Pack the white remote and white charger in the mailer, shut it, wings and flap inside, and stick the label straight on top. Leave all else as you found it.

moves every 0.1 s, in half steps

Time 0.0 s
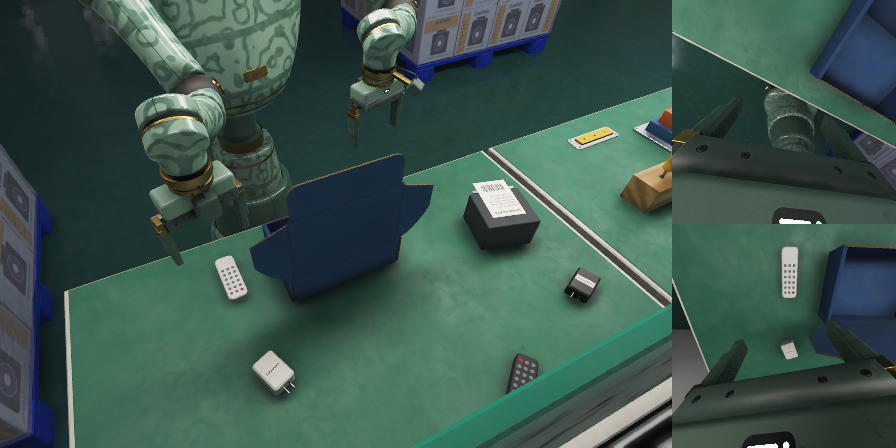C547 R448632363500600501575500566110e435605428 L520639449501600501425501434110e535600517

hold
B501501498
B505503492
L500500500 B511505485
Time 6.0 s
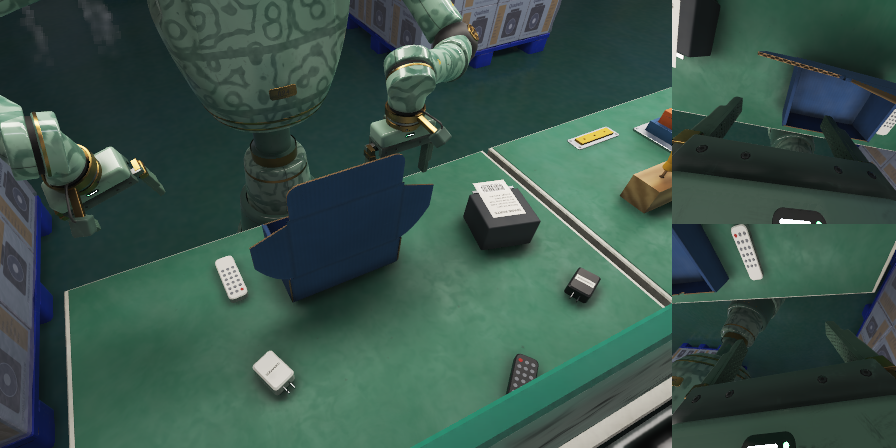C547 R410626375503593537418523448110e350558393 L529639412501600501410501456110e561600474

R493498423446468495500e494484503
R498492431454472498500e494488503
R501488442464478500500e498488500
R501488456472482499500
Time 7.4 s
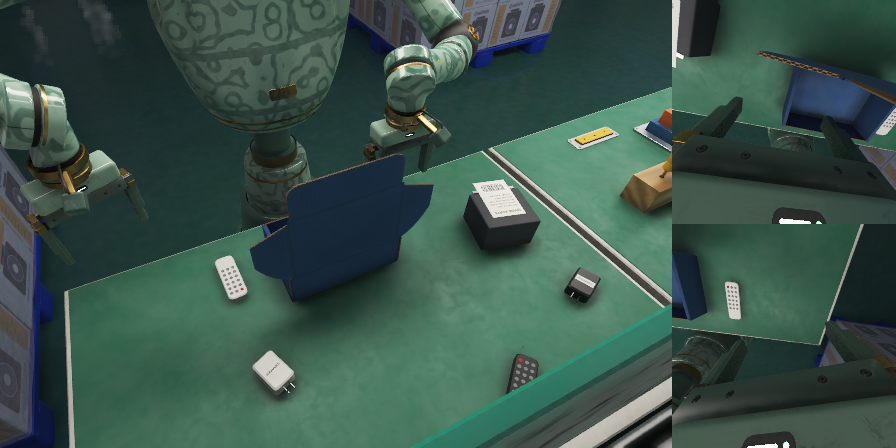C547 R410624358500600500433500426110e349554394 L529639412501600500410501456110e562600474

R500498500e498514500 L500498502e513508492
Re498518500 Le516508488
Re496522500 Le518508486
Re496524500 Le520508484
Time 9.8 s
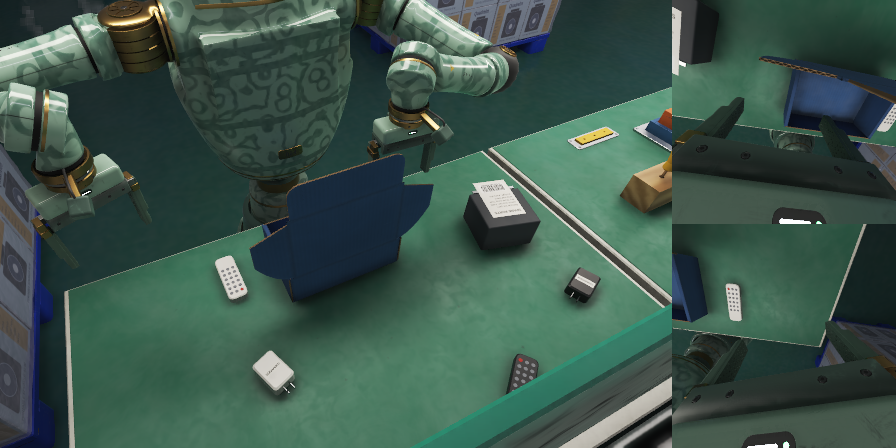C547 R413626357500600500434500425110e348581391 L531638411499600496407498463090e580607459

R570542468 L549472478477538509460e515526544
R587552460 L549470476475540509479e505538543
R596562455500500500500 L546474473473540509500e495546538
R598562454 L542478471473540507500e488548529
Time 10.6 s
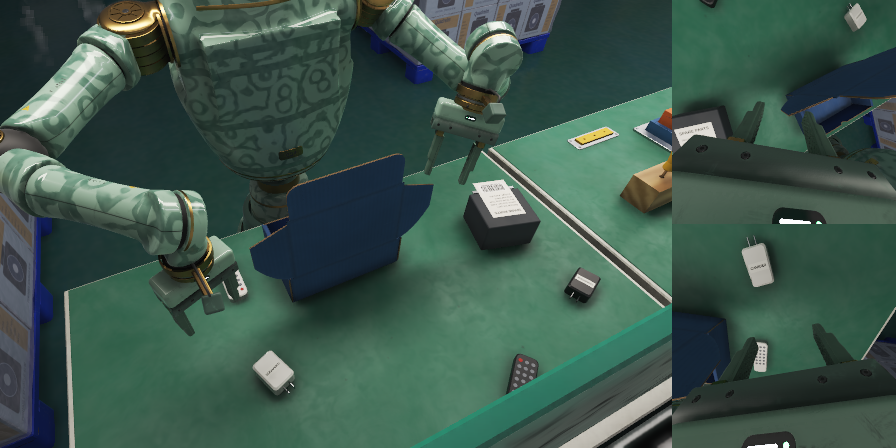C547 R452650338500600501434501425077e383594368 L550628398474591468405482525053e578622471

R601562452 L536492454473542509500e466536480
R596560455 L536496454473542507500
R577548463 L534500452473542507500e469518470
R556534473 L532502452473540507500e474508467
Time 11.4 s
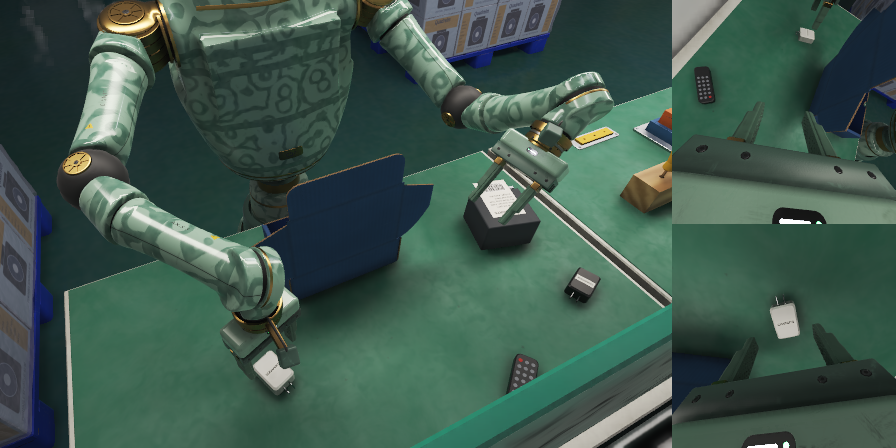C547 R473663329500600501434501425077e411601366 L564630378441571462439492579053e567626456

L530510453475536507500
L525510459477534505500
L513506475486520502500
L503500490494508499500
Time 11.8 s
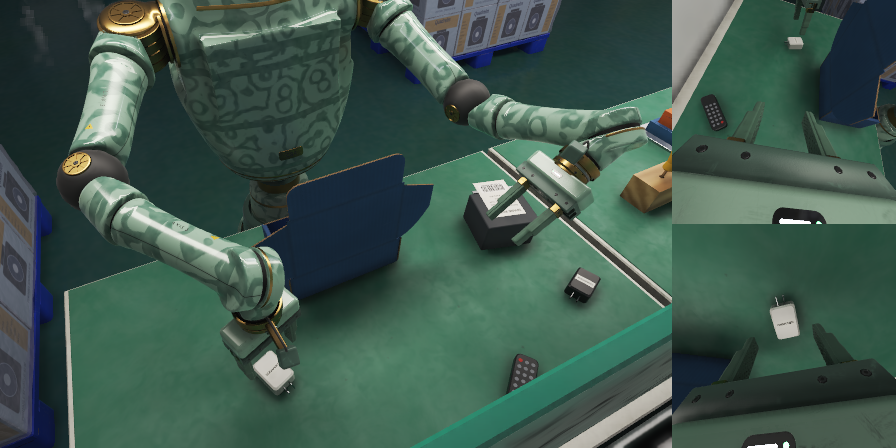C547 R473663329500600501434501425077e411601366 L569632371431564466456500590053e565617446

hold
hold
hold
hold
L498498502
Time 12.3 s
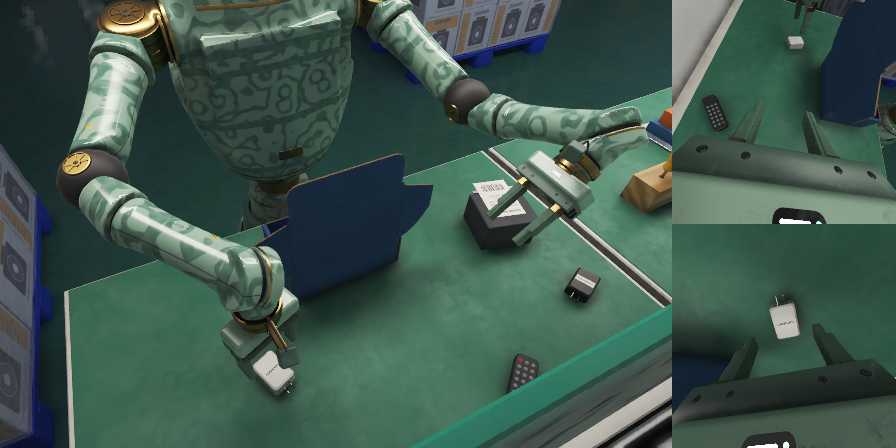C547 R473663329500600501434501425077e411601366 L569632371431564466456500590053e565617445

L498496502
hold
hold
hold
R498516502
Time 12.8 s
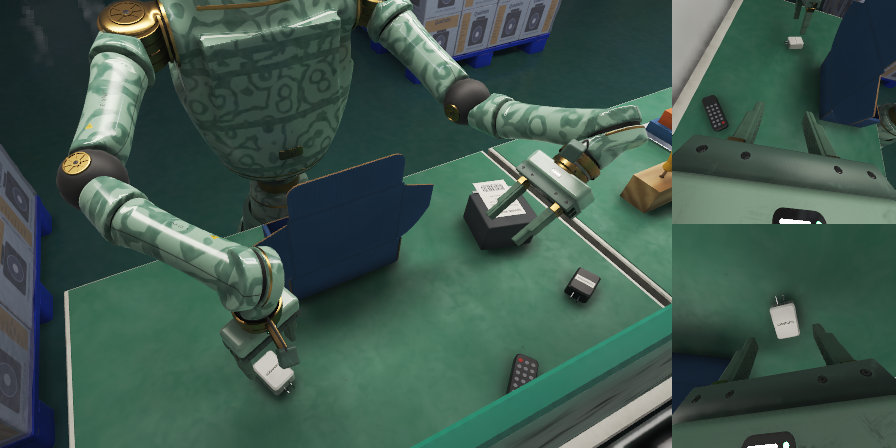C547 R473663329500600501434501425077e411601366 L569632371431564466456501590053e565617445

R496534503498502500500
R494554503498504500500
R494562503498506500500
R498560502
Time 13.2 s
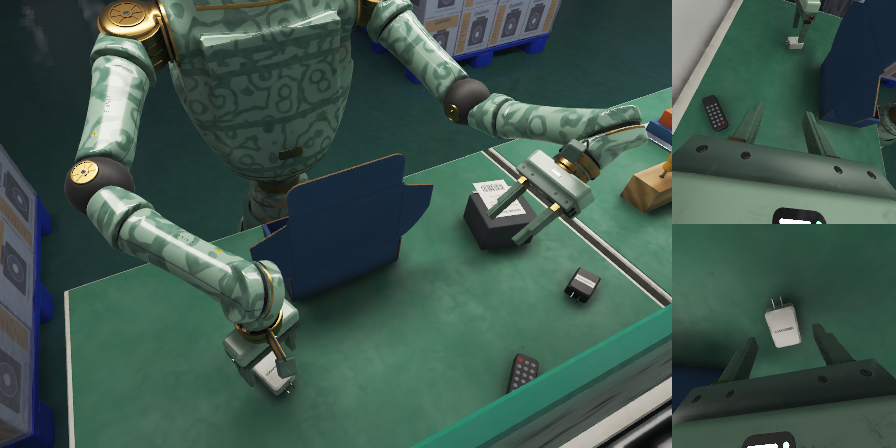C547 R472673329500600500432500427077e411606368 L569632371431564466456501590053e565617445

R500550502
R500542502
R498534500
R500518500
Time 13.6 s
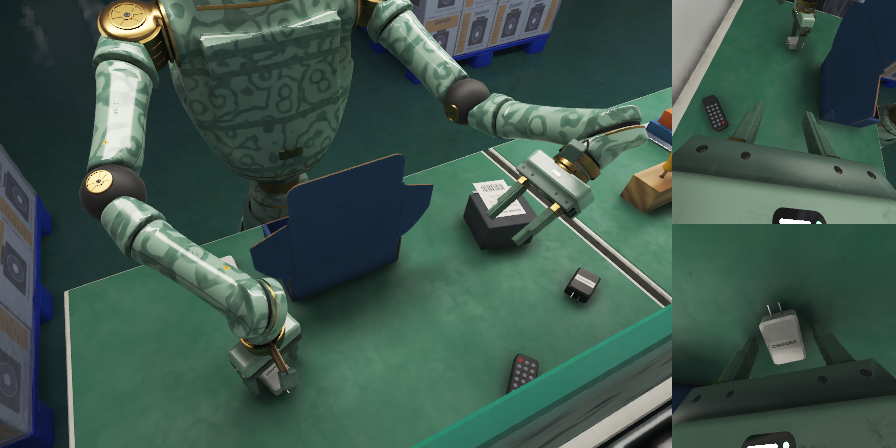C547 R471683329500600500431500427077e413611370 L569632371431564466456501590053e565617445

hold
R500500502
R498500502500500500460
R500500502500500500460
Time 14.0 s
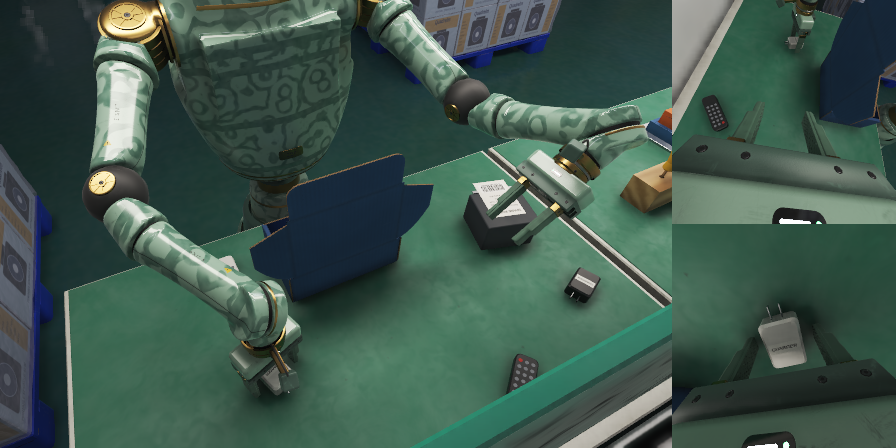C547 R472684329500600500431500427070e414612370 L569632371431564466456501590053e565617445

R500498500500500500462
hold
hold
R500498502
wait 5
R500496502
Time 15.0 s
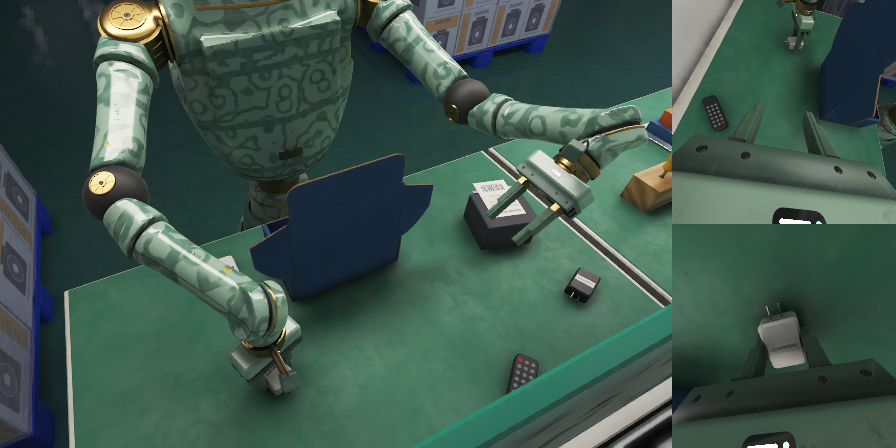C547 R472684329500600500431500427045e414612370 L569632371431564466456500590053e565617445

hold
hold
hold
R498474502
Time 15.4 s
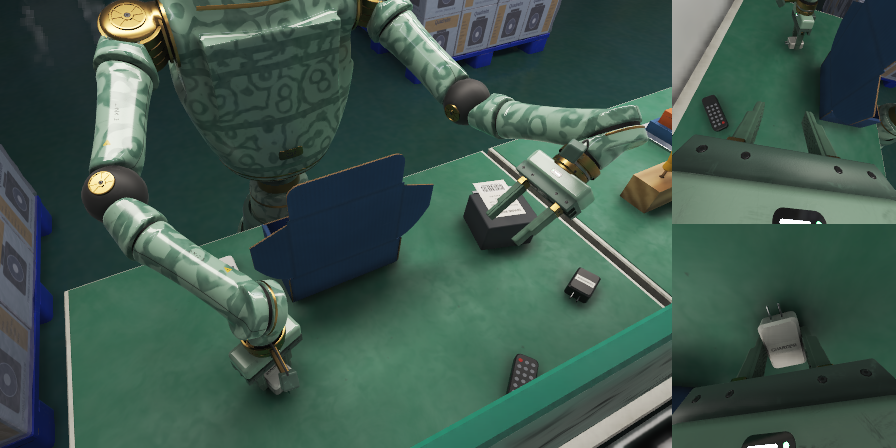C547 R472683330500600500431500427045e413611370 L569632371431564466456500590053e565617445

R496448503500498500500
R482436514500484500500
R464440528502468500500
R449448540502456500500
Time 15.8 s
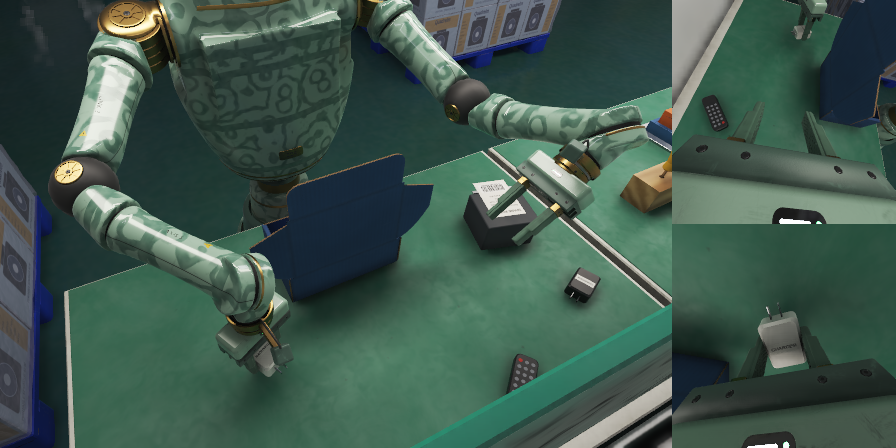C547 R467671333500600499443499418045e405605367 L569632371431564466456500590053e565617445

R442458547502450500500
R441462551502446500500
R443464553502444500500
R447466554502446500500
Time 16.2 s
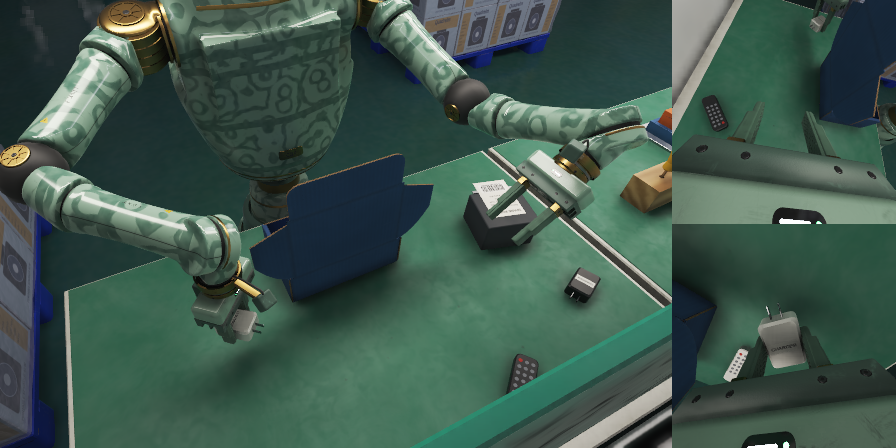C547 R455663344501600499479499402045e389599368 L569632371431564466456500590053e565617445

R451468556502446502500
R458468559502444502500
R464470562502444500500
R474472565502444500500
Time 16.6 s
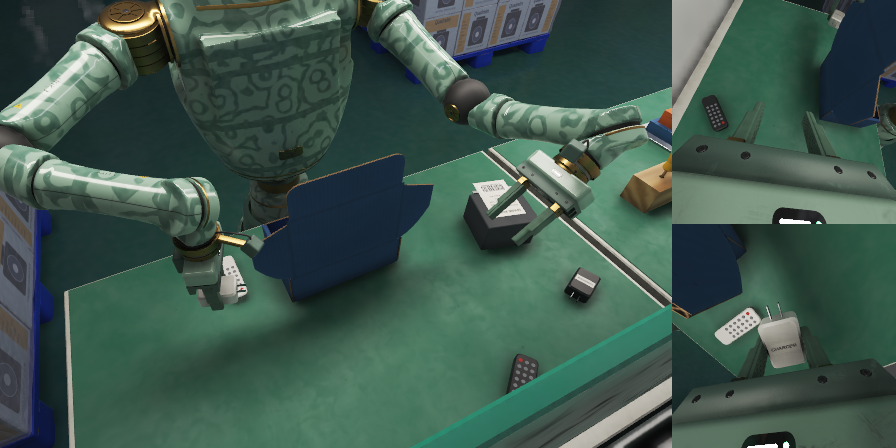C547 R447656356500600499519499402045e377594371 L569632371431564466456500590053e565617445

R484476568502442500500
R500480568502442500500
R512484568502442500500
R526488568502442500500
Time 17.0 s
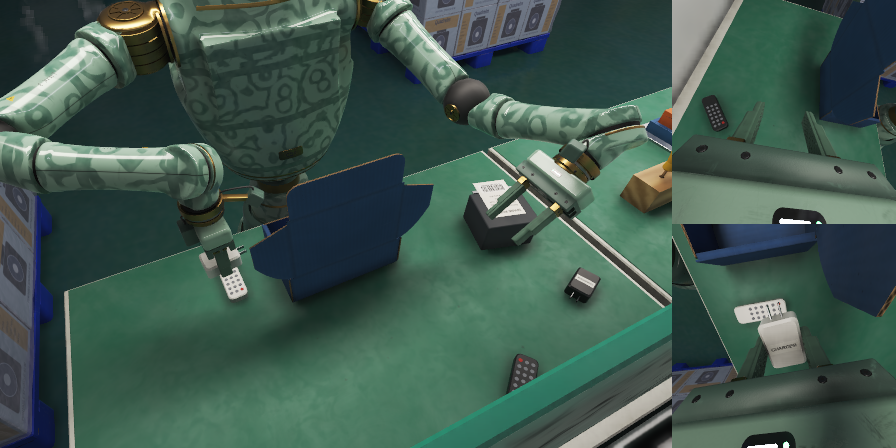C547 R447653370500600500557500418045e374590372 L569632371431564466456500590053e565617445

R536492565502444500500
R547496560500446500500
R558500555500446500500
R566504550500448500500
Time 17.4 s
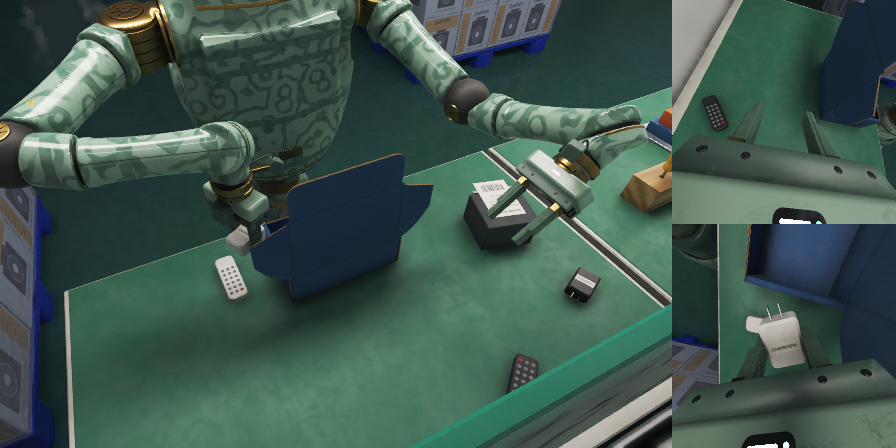C547 R458653383500600500585500447045e386590367 L569632371431564466456501590053e565617445

R571506547500448500500
R574508541502450500500
R574510537502452498500
R572510533500456498500
